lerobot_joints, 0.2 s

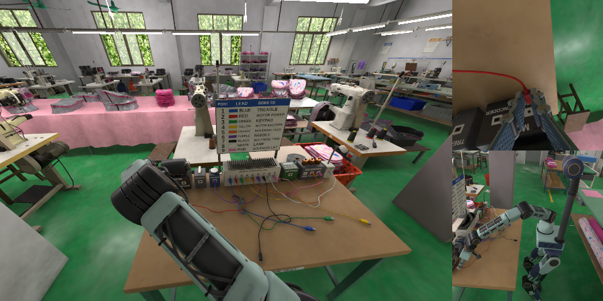R joints -55 60 -29 67 15 37 32, 633 405 85, 42 2 -91, -2 100 1, 13. Torso joints 364. Base. Head -6 32. Camera 9 126 722, 84 -9 -53, -10 -99 0
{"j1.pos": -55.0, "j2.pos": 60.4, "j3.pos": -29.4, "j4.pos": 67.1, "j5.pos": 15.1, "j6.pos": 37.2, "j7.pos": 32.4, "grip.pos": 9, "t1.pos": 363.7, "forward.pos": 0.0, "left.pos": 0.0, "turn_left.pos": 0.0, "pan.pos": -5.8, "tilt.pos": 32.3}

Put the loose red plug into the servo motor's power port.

{"j1.pos": -52.0, "j2.pos": 62.1, "j3.pos": -28.6, "j4.pos": 63.0, "j5.pos": 15.2, "j6.pos": 38.9, "j7.pos": 30.9, "grip.pos": 0, "t1.pos": 363.7, "forward.pos": 0.0, "left.pos": 0.0, "turn_left.pos": 0.0, "pan.pos": -5.8, "tilt.pos": 32.2}
